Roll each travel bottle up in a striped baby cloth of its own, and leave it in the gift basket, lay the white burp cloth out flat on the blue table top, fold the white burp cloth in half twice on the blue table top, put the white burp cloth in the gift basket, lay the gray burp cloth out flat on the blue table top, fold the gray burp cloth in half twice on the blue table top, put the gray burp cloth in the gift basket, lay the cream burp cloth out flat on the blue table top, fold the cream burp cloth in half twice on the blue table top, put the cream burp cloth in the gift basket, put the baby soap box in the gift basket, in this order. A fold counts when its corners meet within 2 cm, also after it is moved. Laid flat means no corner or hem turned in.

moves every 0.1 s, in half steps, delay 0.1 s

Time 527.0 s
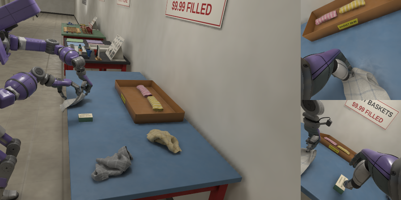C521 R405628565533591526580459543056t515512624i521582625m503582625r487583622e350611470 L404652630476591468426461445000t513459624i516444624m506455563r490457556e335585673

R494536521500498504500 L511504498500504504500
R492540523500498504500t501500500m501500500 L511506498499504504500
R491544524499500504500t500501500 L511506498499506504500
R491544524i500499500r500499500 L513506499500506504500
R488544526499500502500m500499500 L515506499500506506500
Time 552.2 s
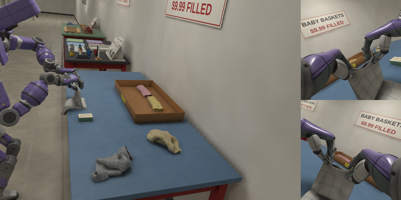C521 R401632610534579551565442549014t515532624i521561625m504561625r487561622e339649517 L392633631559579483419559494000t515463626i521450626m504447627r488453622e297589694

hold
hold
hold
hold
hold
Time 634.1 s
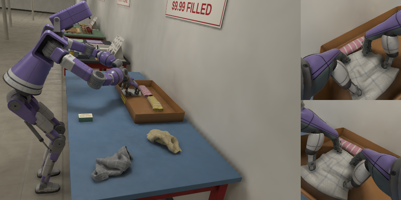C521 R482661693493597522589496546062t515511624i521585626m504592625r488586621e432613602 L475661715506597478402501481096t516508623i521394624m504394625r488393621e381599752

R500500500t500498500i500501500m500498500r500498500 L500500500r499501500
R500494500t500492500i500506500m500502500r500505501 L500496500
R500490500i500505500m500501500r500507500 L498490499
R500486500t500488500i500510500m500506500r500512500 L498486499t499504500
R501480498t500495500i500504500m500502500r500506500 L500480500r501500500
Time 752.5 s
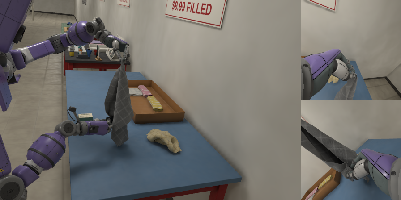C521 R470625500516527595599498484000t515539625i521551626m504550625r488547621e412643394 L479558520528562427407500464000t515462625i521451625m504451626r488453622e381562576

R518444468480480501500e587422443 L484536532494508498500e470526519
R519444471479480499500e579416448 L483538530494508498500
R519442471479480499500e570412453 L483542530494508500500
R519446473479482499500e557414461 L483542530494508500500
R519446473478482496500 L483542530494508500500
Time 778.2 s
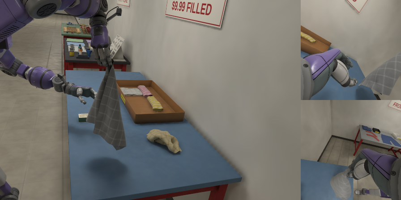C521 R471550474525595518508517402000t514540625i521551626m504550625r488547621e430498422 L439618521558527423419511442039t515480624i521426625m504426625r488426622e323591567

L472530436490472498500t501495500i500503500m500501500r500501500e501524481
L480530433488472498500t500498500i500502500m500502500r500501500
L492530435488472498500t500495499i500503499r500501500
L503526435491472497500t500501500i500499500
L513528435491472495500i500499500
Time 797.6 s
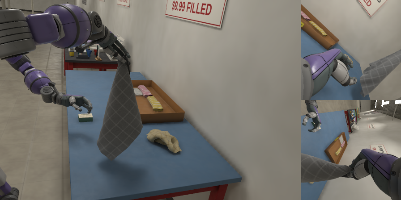C521 R484548482573563527468496595000t513541625i521550626m504550625r488547621e433519377 L438622515567517427426500432033t515477624i521429626m504429625r487429622e331588570

R495502507501474485500
R495502507500476487500
R496502505502480488500
R499500504502484490500
R499500502500488494500
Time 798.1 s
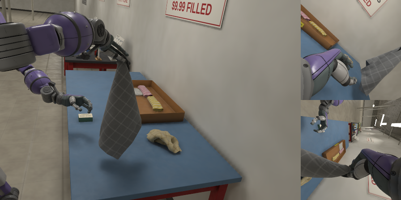C521 R483548483573555541452499588000t513541625i521550626m504550625r488547621e434525375 L438622515567517427426500432033t515477624i521429626m504429625r487429622e331588570

hold
R499500502501498498500
hold
hold
hold
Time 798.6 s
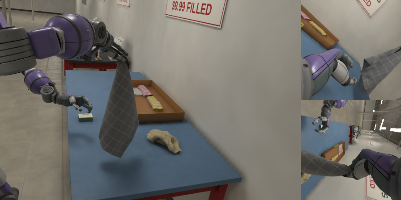C521 R483548484573554543449500586000t513541625i521550626m504550625r488547621e434526375 L438622515567517427426500432033t515477624i521429626m504429625r487429622e331588570

hold
hold
hold
hold
hold
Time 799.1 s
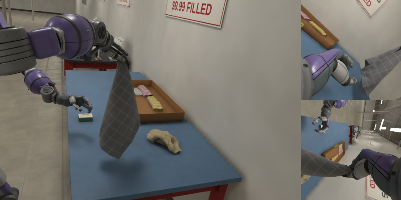C521 R483548484573554543449500586000t513541625i521550626m504550625r488547621e434526375 L438622515567517427426500432033t515477624i521429626m504429625r487429622e331588570

hold
hold
hold
hold
hold
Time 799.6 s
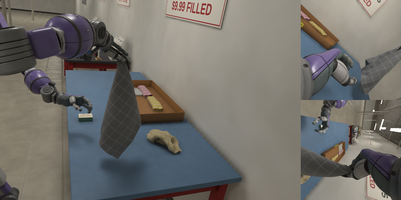C521 R483548484573554543449500586000t513541625i521550626m504550625r488547621e434526375 L438622515567517427426500432033t515477624i521429626m504429625r487429622e331588570

hold
hold
hold
hold
hold
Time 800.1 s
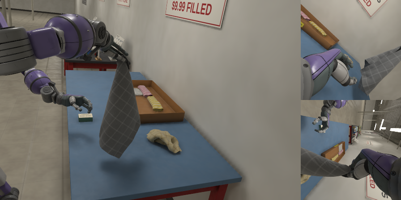C521 R483548484573554543449500586000t513541625i521550626m504550625r488547621e434526375 L438622515567517427426500432033t515477624i521429626m504429625r487429622e331588570

hold
hold
hold
hold
hold
hold
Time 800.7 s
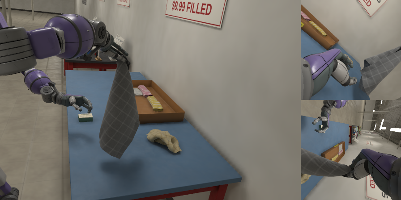C521 R483548484572554543449500586000t513541625i521550626m504550625r488547621e434526375 L438622515567517427426500432033t515477624i521429626m504429625r487429622e331588570

hold
hold
hold
hold
hold
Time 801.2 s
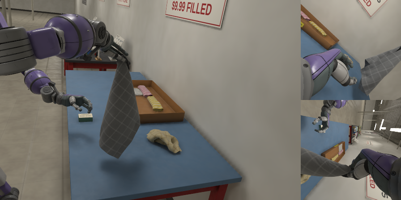C521 R483548484573554543449500586000t513541625i521550626m504550625r488547621e434526375 L438622515567517427426500432033t515477624i521429626m504429625r487429622e331588570

hold
hold
hold
R497500501500496500500 L499500502500502500500
R495500502502492501500 L500500504500504500500
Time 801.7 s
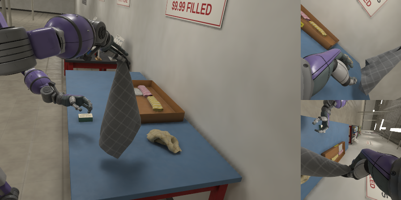C521 R483548484572554543449500586000t513541625i521550626m504550625r488547621e434526375 L438622515566517427426500432033t515477624i521429626m504429625r487429622e331588570

R492502504503488499500 L502502507500504500500
R490500505503482497500 L504502508498504499500
R487500506505478498500 L503502510499506497500
R486500508505476498500 L503502514499508497500
R486500510505474498500 L503504514498508499500
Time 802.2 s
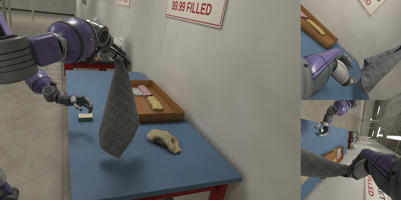C521 R480548485566552555437498577000t513541625i521550626m504550625r488547621e436533375 L439622517563516424423500436033t515477624i521429626m504429625r487429622e331587571

R486500510505474498500 L503504514498508499500
R486502510505474498500 L503504514498508499500
R486502510505474498500e510518514 L503504514498508499500
R486502510505474498500 L501504513498508499500
R486500510505474498500 L503502514498508499500
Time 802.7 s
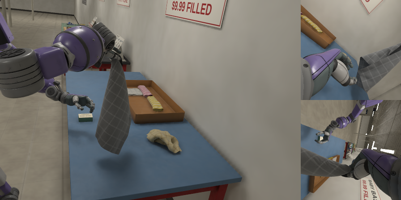C521 R475548489552547571420497560000t513541625i521550626m504550625r488547621e438539378 L439623520557514419418500442033t515477624i521429626m504429625r487429622e332585572

R486502510503474497500 L503504514498506499500
R486500510503474497500 L504502512499506497500i500501500m500501500
R486500510505474498500 L503502514498508499500
R485502512505474498500 L503502514496508499500
R488502510505474498500e514524533 L503504514496508499500
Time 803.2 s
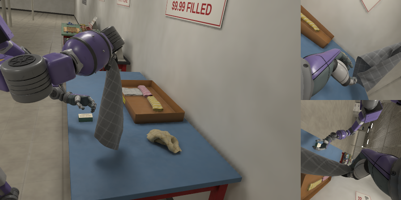C521 R470548492532543585407497537000t513541625i521550626m504550625r488547621e441544384 L440624524551512415414500448032t515477624i521430626m504430625r487429622e336582574

R488500510505474498500e514530537 L502504511498508499500
R485502512505474498500e513532539 L504504512498508499500
R485502512503474497500e513528541 L504504512499508497500t500499500
R487500512503474497500e511524545 L503504514499508497500
R487500512505474498500e511522547 L503502514498508499500
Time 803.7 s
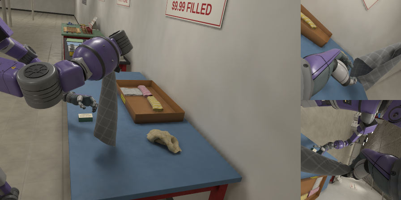C521 R466548495514539591401498516000t513541625i521550625m504550625r488547621e445551394 L440625527546510412411500454032t515477624i521430626m504430625r487429622e340580575

R487500512505474498500e509514546 L503502514498508499500
R488502510504476500500e507512545 L502504511498508499500
R488500510503476497500e505512544 L502502511498508499500
R488502510503480499500 L503502510498506499500
R491502507503486499500 L502502507500504500500
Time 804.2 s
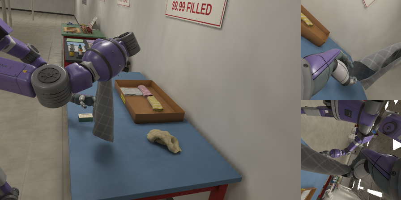C521 R462548498494535594400500493000t513541625i521550625m504550625r488547621e446555406 L441625530539508408408500461031t515476624i521430626m504430625r487429622e344578575

R494498504503490499500 L502500505
L501502503500502500500
R499500502500498500500
L500500500
hold
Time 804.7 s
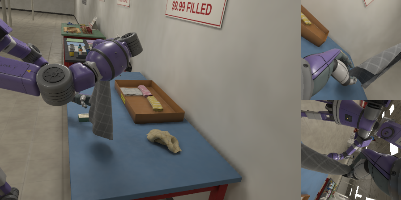C521 R461548498488534593401500487000t513541625i521550625m504550625r488547621e447555408 L441625531538507408407500462031t515476624i521430626m504430625r487429622e345578575

hold
hold
hold
hold
hold
